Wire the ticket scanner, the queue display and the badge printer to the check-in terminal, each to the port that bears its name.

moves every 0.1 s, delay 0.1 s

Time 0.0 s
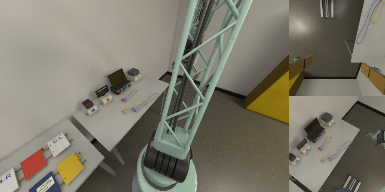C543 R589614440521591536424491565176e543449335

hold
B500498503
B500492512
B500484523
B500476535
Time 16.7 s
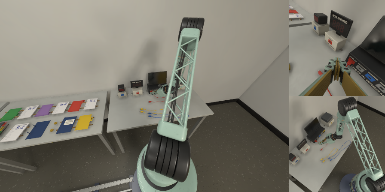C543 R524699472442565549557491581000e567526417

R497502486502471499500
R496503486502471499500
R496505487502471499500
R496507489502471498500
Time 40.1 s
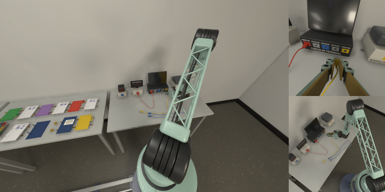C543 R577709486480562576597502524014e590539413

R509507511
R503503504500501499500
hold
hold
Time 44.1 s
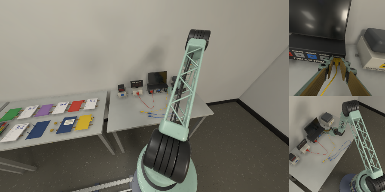C543 R579707502486562577598500518027e582540417

R482485467498490501492
R472488460497485502500
R463492456497480504500
R458497457496477505500
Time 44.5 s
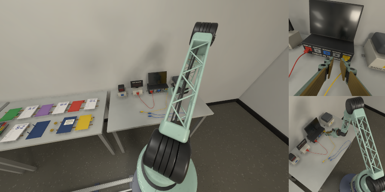C543 R570701487474564572594501533024e585531412

R456498456495476505500
R457499457496476505500
R458500459496476505500
R456501460495476505500
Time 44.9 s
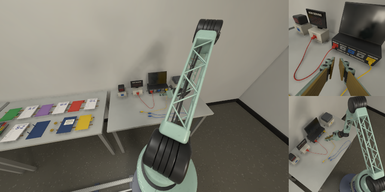C543 R551700468450565557579507561019e588527409

R454501459495476505500
R454502460495476505500
R455504461495476505500
R455505462495476504500
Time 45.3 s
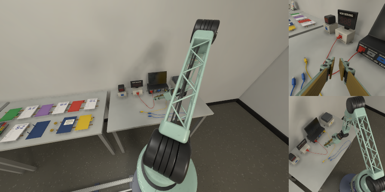C543 R531700450431565533554515583019e585527411

R454505462495476504500
R453507462495476504500
R454510464495477504500
R459511470496479504500
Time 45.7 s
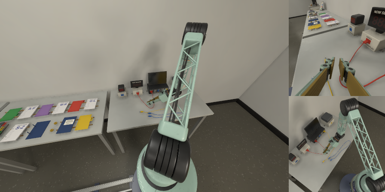C543 R511703434422563504523522595019e574531417

R467511476496482503500
R477512485497488502500
R486511493
R494507497
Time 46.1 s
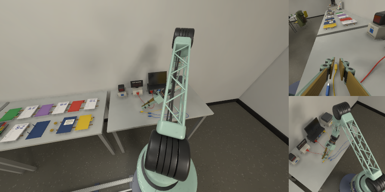C543 R498708425422560484501527596019e562539425

R499502500500500501500
R500500501
hold
hold
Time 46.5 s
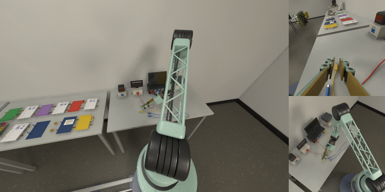C543 R497709425421559484500527596019e561541426

hold
hold
R500507500500497500500
R500513501500494500500
R499516501500495500500
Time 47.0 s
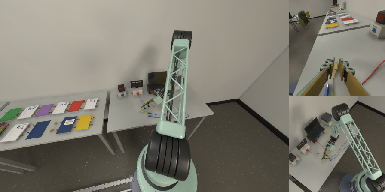C543 R497711425422559481497527596019e560542427

R499515500500497499500
R500513500
R500510500499500500500
R500506499492500499500
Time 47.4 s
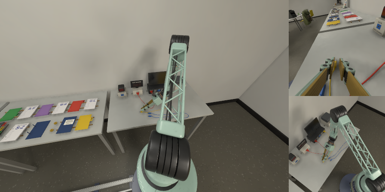C543 R497717425422559478493527596019e559549429

R500505498486500498500
R500504496490500498500
R500504494
R500503495
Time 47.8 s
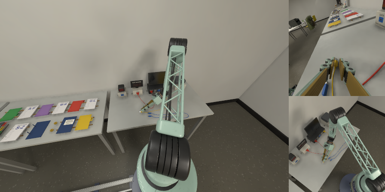C543 R497718424423556469494541591019e558554431

R500503498502500500495
R500502500503500500500
hold
hold
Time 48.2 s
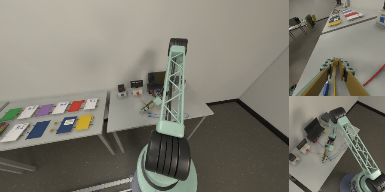C543 R497718423423557471494539592019e558554431

hold
hold
hold
R500500500500500500497
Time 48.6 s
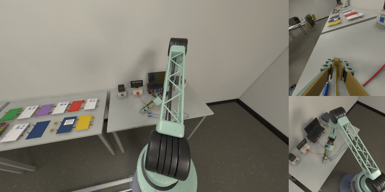C543 R497719423423557471494539592015e558554431

hold
hold
R500500499501500500496
R500500497507500500509
R500500494514500501490
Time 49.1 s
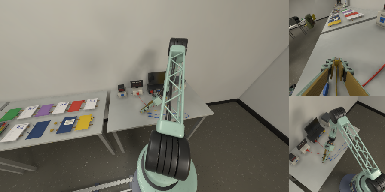C543 R497719423423557472493537593014e558553431

R500501493518500502500
R501503494518501502500
R501504495516500501509
R501505496514499501500
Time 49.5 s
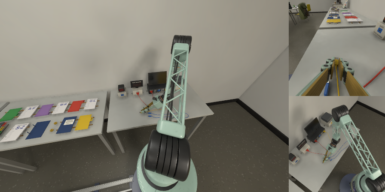C543 R497719420422561489494510599014e563549428

R500505498507499500500
R500504499500498500500
hold
hold
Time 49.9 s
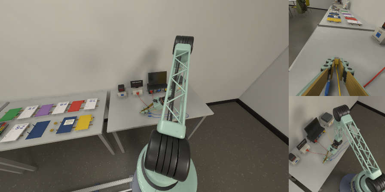C543 R498720419421561494493500600015e566550428

hold
hold
R499502501500500500490
hold
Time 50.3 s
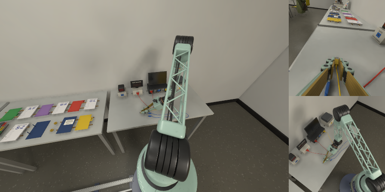C543 R498720419421561495493500600015e566550428

hold
hold
R507495505
R520483513500501500500
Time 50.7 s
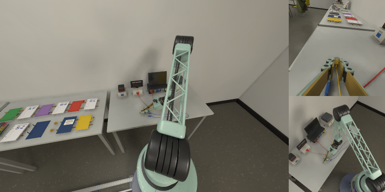C543 R498720419421562495493500600014e566550428

R535476520499506500500
R546479526499512500500
R553486529500516501500
R556490531501518501500
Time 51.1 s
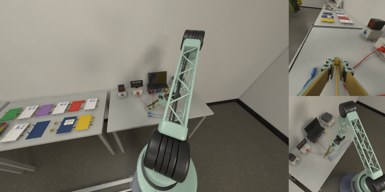C543 R515711429422562504506501600014e576541421

R555493530501519500500
R552495530501519499500
R553496530501519499500
R555496531500519499500
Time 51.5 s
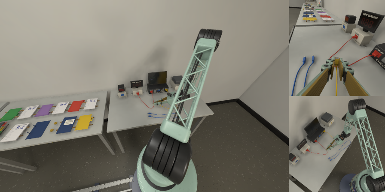C543 R539708442425561525532500595014e594538411

R555497531500519500500
R554498532501520499500
R554499532501520499500
R554499531501520499500
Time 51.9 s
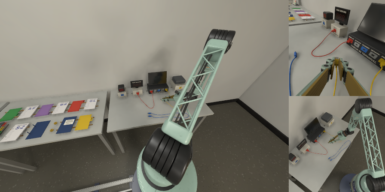C543 R563706456435561544557501582014e606538403

R554501532501520499500
R554501533501520498500
R555501534501520498500
R553501533501520499500
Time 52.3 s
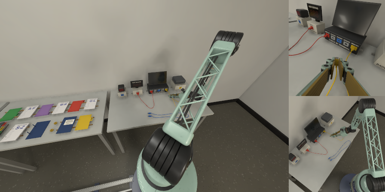C543 R587706470449561560577501564014e614539398

R552503533500520499500
R553503533500521498500
R553503533501521498500
R552504534501520498500
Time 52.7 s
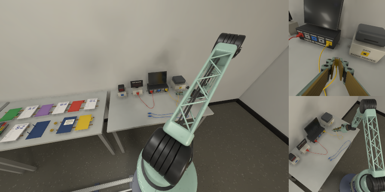C543 R611707484467562572592502540014e617541397

R548506533501517498500
R540506529500513498500
R529506523501509498500
R518506517501505498500
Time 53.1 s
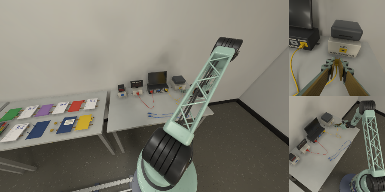C543 R631709497482562577598502522014e618546398

R509506511
R502503505
hold
hold
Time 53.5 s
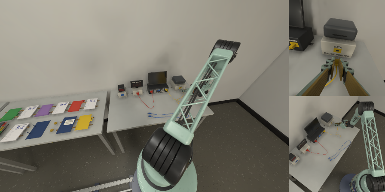C543 R634711500485561578598500519014e619550400

hold
hold
hold
hold
R497498509
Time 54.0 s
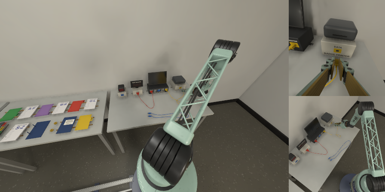C543 R634711501486561578598500518014e618550400

R495496517
R495498519
R496499515
R498499512
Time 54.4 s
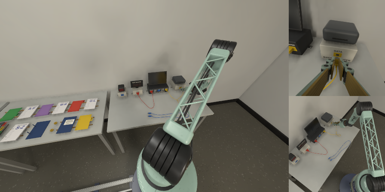C543 R632710507485562577598500519014e616550402

R498499509
R498500508
R498500508
R499500506
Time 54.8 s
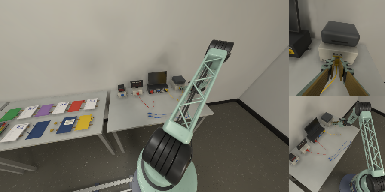C543 R632710511486562577598500518014e614551404

hold
hold
R499500505
R498500508
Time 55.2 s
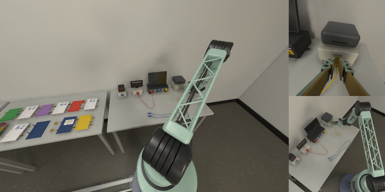C543 R632710512485562577598500518014e613551405

R498500510
R498500510
R498500508
hold
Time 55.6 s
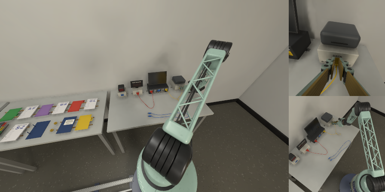C543 R631710513486562577598500518014e612552406

hold
R500500504
R500500500501500500513
R500500500
hold
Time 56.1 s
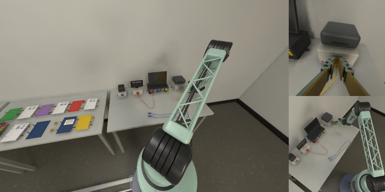C543 R631710513486562577598500518020e613551405

hold
hold
hold
hold
R501491494
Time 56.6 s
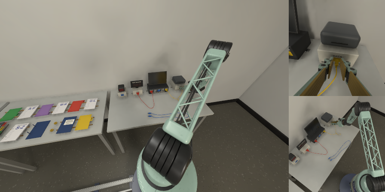C543 R631710513486562577598500518027e613552405

R500483487500499500500
R490480476500496500500
R477486466498492501473
R465489460498487501500
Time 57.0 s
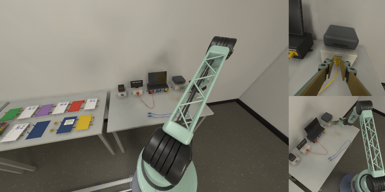C543 R630704507484562577598499520027e613545402

R458492456497483501500
R454496456497481502500
R452497457496480503500
R451498458496479503500
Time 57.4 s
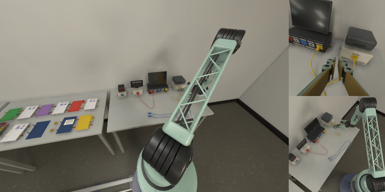C543 R613700488470564571592500539003e613535397

R450499457496479503500
R450499457496479503500
R449499458496480502500
R449501459496480502500
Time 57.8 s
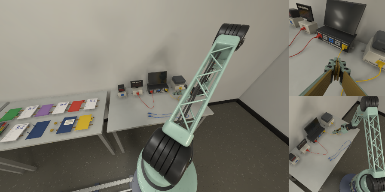C543 R591699470451566557578503563000e612530395

R450501460496480502500
R452501461495480502500
R450501460495481502500
R449503460496480502500
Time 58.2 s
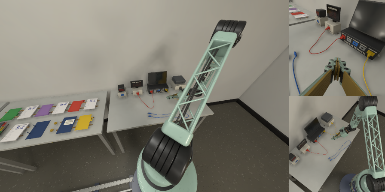C543 R570699452438568539558506581000e606527397

R448504460496480502500
R448504461496480502500
R448504461496480502500
R449506462495480502500
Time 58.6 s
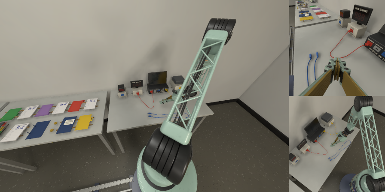C543 R547701435430569519535510593000e597526403

R450508464495480502500
R456509469496482501500
R464509476497485501500
R475510484498491501500
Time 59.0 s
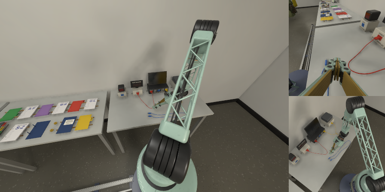C543 R526704419427568496509515598000e583528412

R484511491499495501500
R493507496499498501500
R498502500
hold
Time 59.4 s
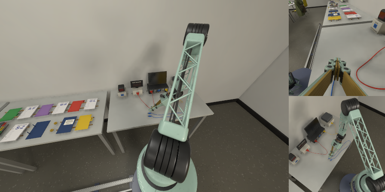C543 R518707415427567488499517599000e577533417

hold
hold
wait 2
R500507500500498500500
R499514500500497500500
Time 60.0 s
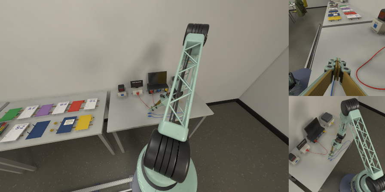C543 R518707415427567488499518598000e577533417

R499517500500497500500
R500515499
R500512500
R500509500
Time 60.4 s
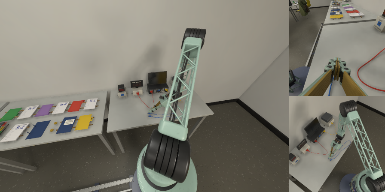C543 R518714415427567485495518598000e577539420

R500504502503500500500
R501503504507500499500
R500503505511500500500
R500503504515500500520
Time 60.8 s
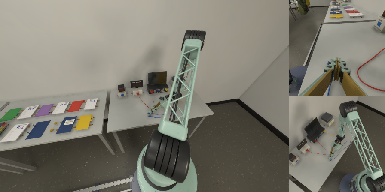C543 R518715416427567488495513599000e577541420

R500505499517500500500
R501506495518501500500
R500507494518501501500
R501505497518501501500
